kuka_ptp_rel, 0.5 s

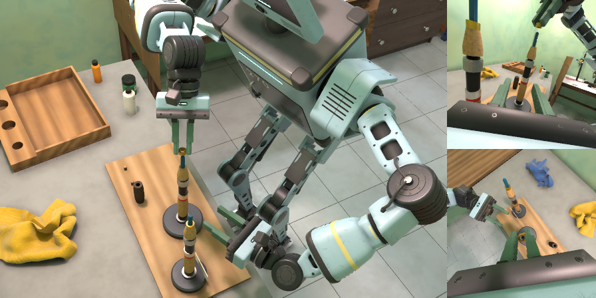R joints 152 6 -97 84 -73 63 -153, 528 112 317, 32 39 -87, 78 -63 1, 17. L joints -36 122 31 97 -141 -60 -138, 523 230 171, 19 -98 0, -98 -19 -1, 44. Torso joints 360. Base. Camera 920 620 1061, -47 -46 -75, -75 66 7

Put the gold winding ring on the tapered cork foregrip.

R: PTP_REL {A1 -1.42, A2 0.16, A3 -0.72, A4 1.07, A5 -0.97, A6 -1.10, A7 0.80}
R: GRIP(0.0)
